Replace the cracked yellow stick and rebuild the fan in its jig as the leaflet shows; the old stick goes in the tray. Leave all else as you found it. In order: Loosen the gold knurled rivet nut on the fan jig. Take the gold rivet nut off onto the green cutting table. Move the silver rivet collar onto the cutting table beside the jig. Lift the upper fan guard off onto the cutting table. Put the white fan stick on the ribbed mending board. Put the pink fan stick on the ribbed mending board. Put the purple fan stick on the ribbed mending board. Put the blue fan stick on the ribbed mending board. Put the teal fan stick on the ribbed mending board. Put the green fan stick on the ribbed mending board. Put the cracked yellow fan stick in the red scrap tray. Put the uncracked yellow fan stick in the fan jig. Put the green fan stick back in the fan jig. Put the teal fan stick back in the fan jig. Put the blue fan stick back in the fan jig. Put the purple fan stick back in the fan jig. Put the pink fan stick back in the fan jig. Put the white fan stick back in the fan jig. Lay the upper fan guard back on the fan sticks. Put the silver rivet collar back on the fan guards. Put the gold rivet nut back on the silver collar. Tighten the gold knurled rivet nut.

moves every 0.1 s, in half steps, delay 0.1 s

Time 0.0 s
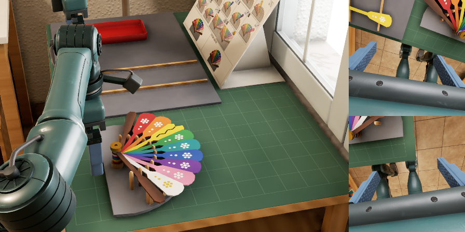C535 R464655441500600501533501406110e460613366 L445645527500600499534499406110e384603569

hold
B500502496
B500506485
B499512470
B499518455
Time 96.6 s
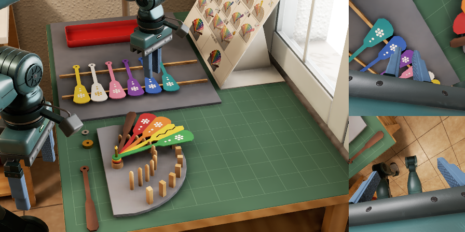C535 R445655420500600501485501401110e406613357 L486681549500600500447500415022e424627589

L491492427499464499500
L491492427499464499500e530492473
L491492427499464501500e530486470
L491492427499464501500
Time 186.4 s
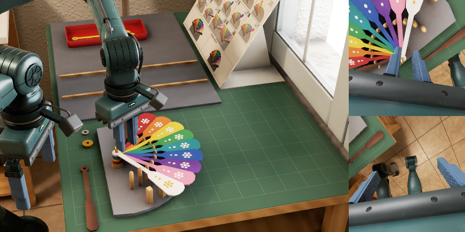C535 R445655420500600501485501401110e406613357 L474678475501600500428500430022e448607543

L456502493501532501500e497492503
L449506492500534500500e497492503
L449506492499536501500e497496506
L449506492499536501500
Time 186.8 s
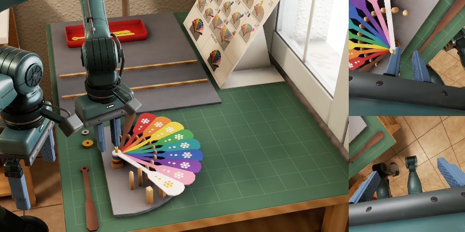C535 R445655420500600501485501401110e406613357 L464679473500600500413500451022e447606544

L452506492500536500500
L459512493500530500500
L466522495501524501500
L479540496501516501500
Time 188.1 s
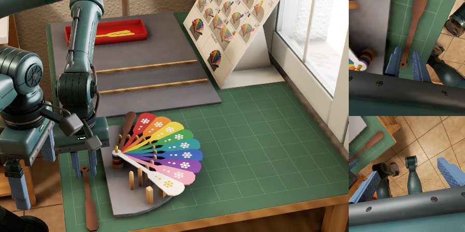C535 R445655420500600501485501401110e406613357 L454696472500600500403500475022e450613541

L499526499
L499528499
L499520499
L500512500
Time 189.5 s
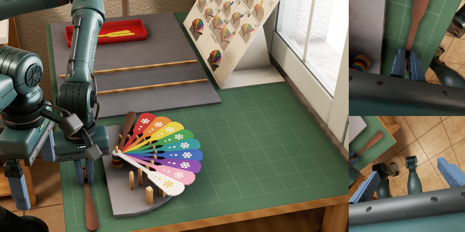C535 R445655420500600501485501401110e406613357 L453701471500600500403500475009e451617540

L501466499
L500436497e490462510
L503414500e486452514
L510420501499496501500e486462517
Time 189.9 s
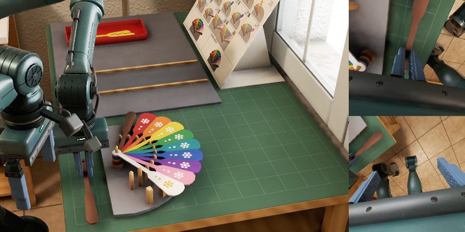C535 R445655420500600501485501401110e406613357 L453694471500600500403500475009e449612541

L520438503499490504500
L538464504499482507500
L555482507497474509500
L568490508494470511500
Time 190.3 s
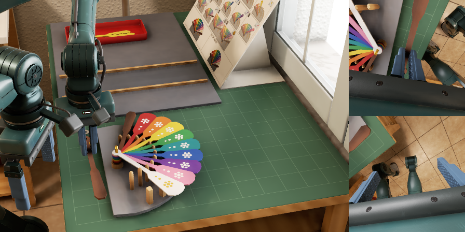C535 R445655420500600501485501401110e406613357 L460679472496600498406496465009e448608545

L571492508494468511500
L558502507496474510500e504512496
L541512504497482506500
L523522503499490501500
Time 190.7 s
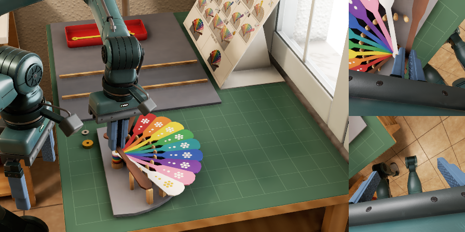C535 R445655420500600501485501401110e406613357 L473679473489599493416487447009e449611544

L509528503
L503520500500498500500
hold
hold
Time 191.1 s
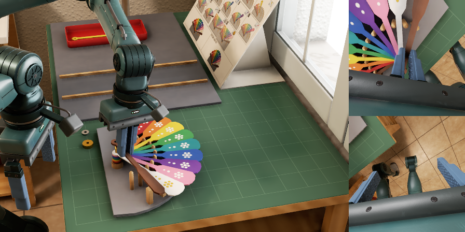C535 R445655420500600501485501401110e406613357 L475683474488599492418486444009e449613544

hold
L501506501
L503512500
L503516500
L500514500
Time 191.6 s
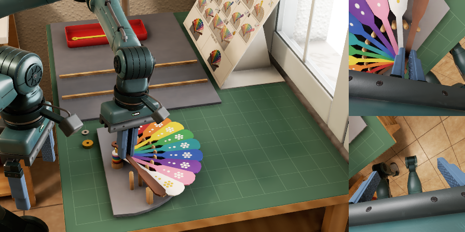C535 R445655420500600501485501401110e406613357 L476685474488599492418486444009e450615544

L500512500500500497500
L501510501503500494500
L500506500508500489500
L499506501511500483500
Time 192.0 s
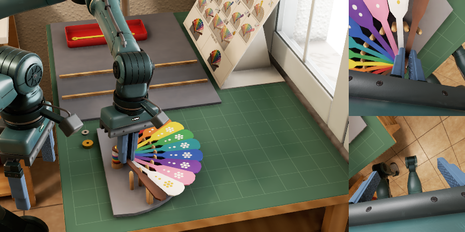C535 R445655420500600501485501401110e406613357 L476687473491599494418489444009e450614543

L500508500508500486500
L500506500504500493500
L500502500503500497500
L500500500
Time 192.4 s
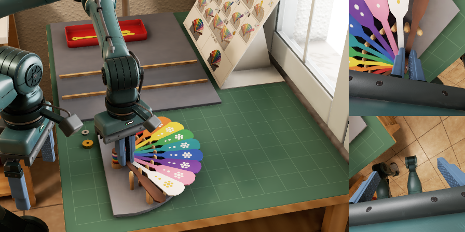C535 R445655420500600501485501401110e406613357 L475689474500600499417500444009e450613541

hold
hold
L500500500500500500513
hold
hold
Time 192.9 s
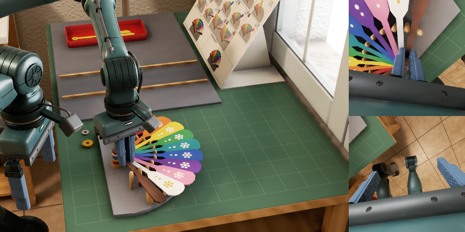C535 R445655420500600501485501401110e406613357 L475689474500600500417500444015e450613541

hold
L500492500
L500480500
L499460501500498500500e493476504
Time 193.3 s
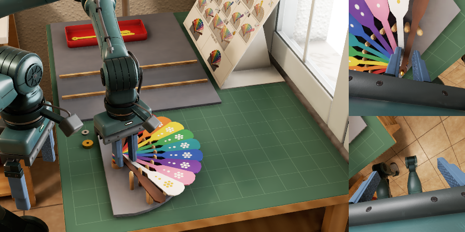C535 R445655420500600501485501401110e406613357 L475688474500600500417500444022e450612541

L497440503500496500500e489464506
L494438509500492500500
L489456517500486500500
L483478526500478500506
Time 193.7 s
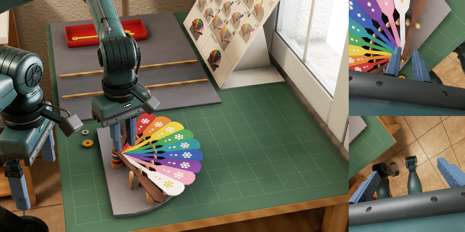C535 R445655420500600501485501401110e406613357 L474676475500600500420500440022e447605544

L476492535500470500500
L473502541500466500500
L472504543500466500500
L471504541500466503500e480488540
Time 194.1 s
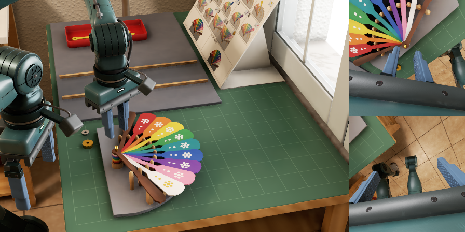C535 R445655420500600501485501401110e406613357 L469674483501600500436500423028e443603553

L471502541500464503500
L472504543500464500500
L472504543500466500500
L472504543500466500500
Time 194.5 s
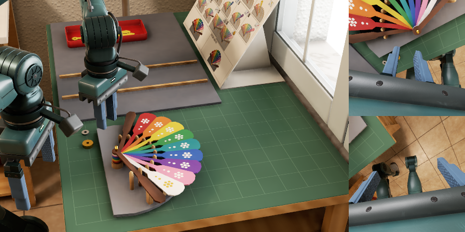C535 R445655420500600501485501401110e406613357 L463675492500600500459500409028e439602563

L472502543500464500500
L471502541500464500500
L472504540501466501500e473496538
L472504543501466501500e471494536
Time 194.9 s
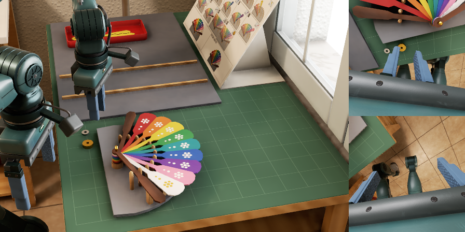C535 R445655420500600501485501401110e406613357 L457676502501600500485500401028e433601572

L472504543500466500500
L472504540500466500500
L473506538500466500500
L478516534501472501500e479530538
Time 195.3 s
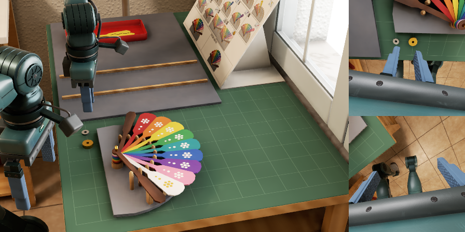C535 R445655420500600501485501401110e406613357 L451677511501600500511500401028e426603580

L483534526500480503500e492540526
L490556516500488500500e503542514
L493570507500494500500e513546504
L496568501e517542497
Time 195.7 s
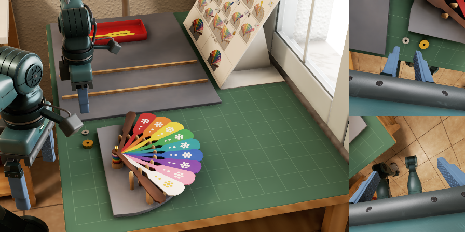C535 R445655420500600501485501401110e406613357 L448686516500600500524500403028e426612584

L500552500e513524496
L500528500
L500510500
hold
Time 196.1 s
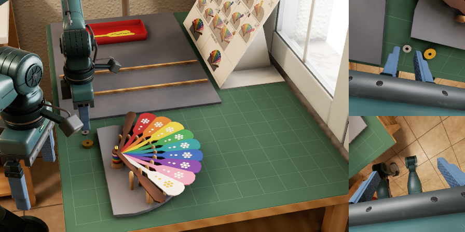C535 R445655420500600501485501401110e406613357 L447695516500600500525500403028e428615584

L500500500
hold
L500508500
L499520499
L497528497e507522501
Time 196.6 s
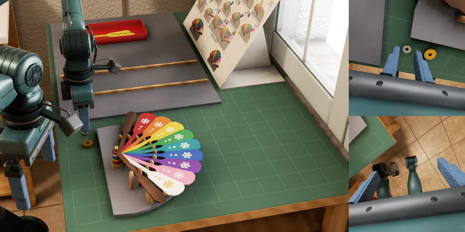C535 R445655420500600501485501401110e406613357 L447696516500600500525500403028e428616584

L497526500e506528500
L500518500e501518504
hold
hold
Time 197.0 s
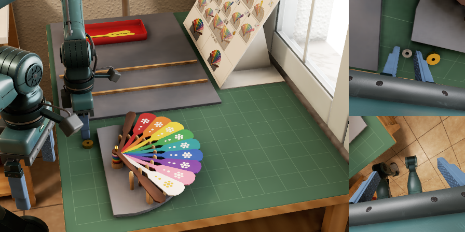C535 R445655420500600501485501401110e406613357 L447701515500600500525500403028e429620584

hold
L500500500500500500472
hold
hold
hold
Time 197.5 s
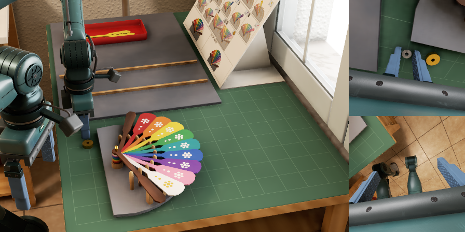C535 R445655420500600501485501401110e406613357 L447701515500600500525500403018e429620584

hold
hold
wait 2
L500488500
L500472500
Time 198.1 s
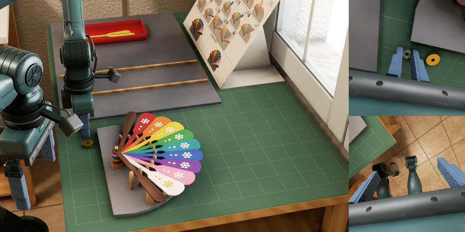C535 R445655420500600501485501401110e406613357 L447701515500600500525500403017e429620584

L500448500
L500428500
L503420497
L506420491
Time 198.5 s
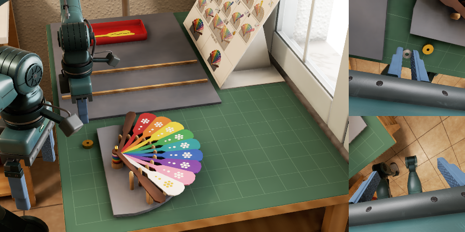C535 R445655420500600501485501401110e406613357 L447686515500600499525499403017e425615586

L517440477499500499500e507468484
L527462462496500499500
L541484442494500500500
L549496428493500499500
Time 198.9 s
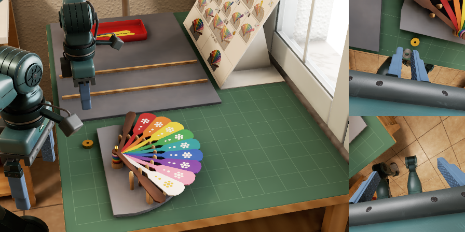C535 R445655420500600501485501401110e406613357 L453677507500600497525497403017e430610579

L553502421491500497500
L553502421490500496500
L553502423491500497500e539494435
L548502432493500496500
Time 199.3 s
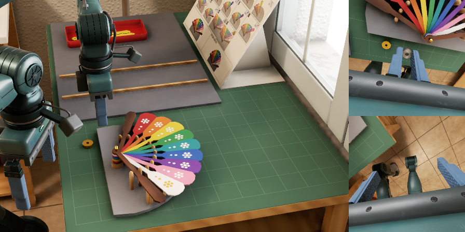C535 R445655420500600501485501401110e406613357 L463677492502600492525492403017e438610569

L535502450494500497500
L521502470496500499500
L510500487
hold
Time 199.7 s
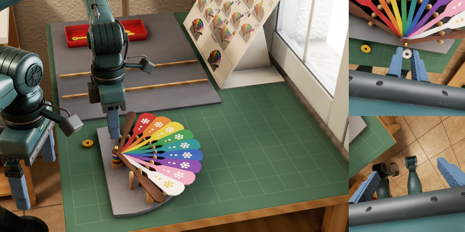C535 R445655420500600501485501401110e406613357 L469677482503599488525488404017e443609559

L500500500
hold
L500502500
L500514500
L500526503
L500530503
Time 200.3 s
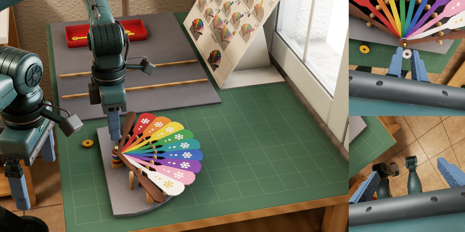C535 R445655420500600501485501401110e406613357 L469679482503599488525488404017e444611558

L500528503
L500524500
L500518500
L500514500
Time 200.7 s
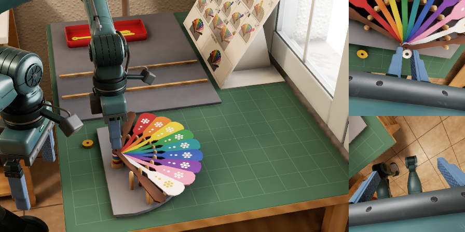C535 R445655420500600501485501401110e406613357 L469685483503599488525488404017e445613558

L499512501503500500500
L500508500510500501500
L500506500516500504500
L500504500516500504500
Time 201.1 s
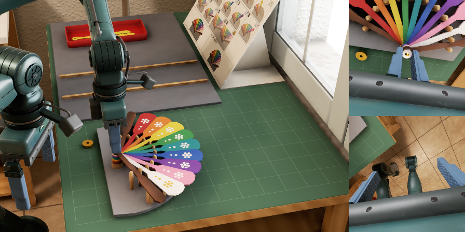C535 R445655420500600501485501401110e406613357 L469687482502600493525493403017e446613555

L500502500511500503500
hold
L500500500
hold
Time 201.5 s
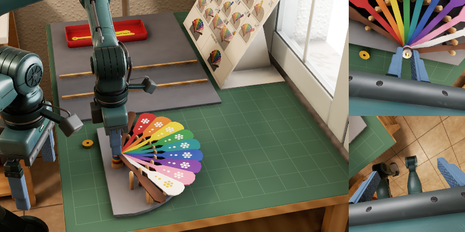C535 R445655420500600501485501401110e406613357 L469687482500600500525500403017e447613552

hold
L500500500500500500510
L500500500500500500509
hold
hold
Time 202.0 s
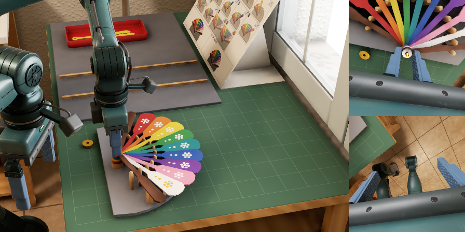C535 R445655420500600501485501401110e406613357 L469688483500600500525500403026e447613552

L500494500
L500480500
L497464503e493476501
L493450510
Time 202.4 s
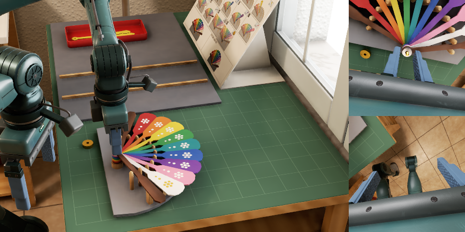C535 R445655420500600501485501401110e406613357 L469685482500600500525500403026e446611552

L480454523
L462476541
L447496557500500500508
L438508568
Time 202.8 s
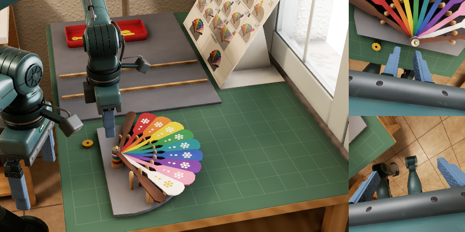C535 R445655420500600501485501401110e406613357 L463677489500600500525500403027e441607562

L441518565
L451530553e471512550
L468548536e485516530
L485566516
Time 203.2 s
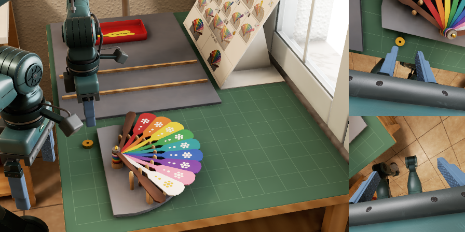C535 R445655420500600501485501401110e406613357 L452682502501600500525499403034e435610574

L494566506
L499548501
L500528500
L500512500
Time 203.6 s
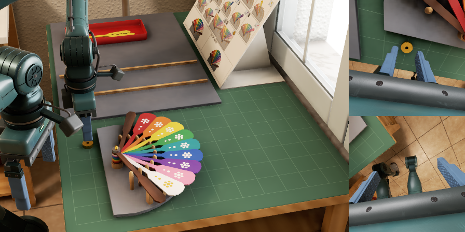C535 R445655420500600501485501401110e406613357 L450695503500600500525500403034e437615573

hold
hold
L497514500
L497528500
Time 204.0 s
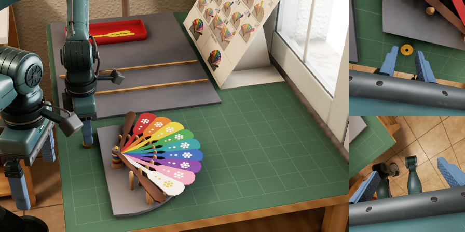C535 R445655420500600501485501401110e406613357 L451696503501600500525500403034e437616573

L499528499
L499522499
hold
L500504500
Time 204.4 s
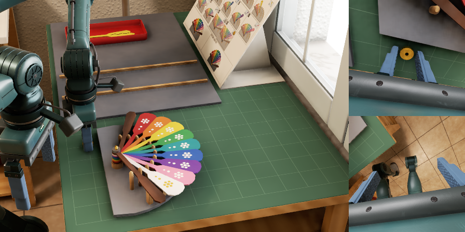C535 R445655420500600501485501401110e406613357 L450701503501600500525500403034e438619572

hold
L500500500500500500466
hold
hold
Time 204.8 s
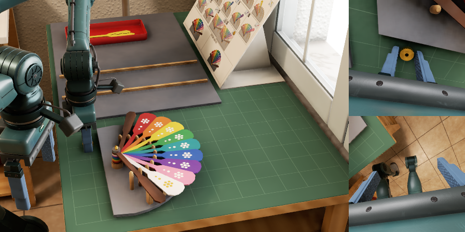C535 R445655420500600501485501401110e406613357 L450701503501600500525500403023e438619572

hold
hold
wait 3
L500488500
L500470500e494480500
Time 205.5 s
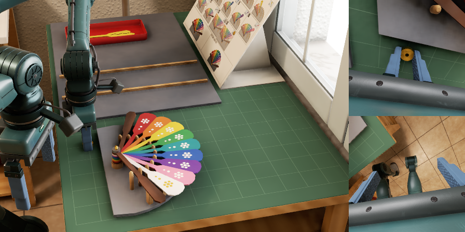C535 R445655420500600501485501401110e406613357 L450700503501600500525500403022e438618572

L500446500
L501424499
L504412499501498501500
L508412494501496501500
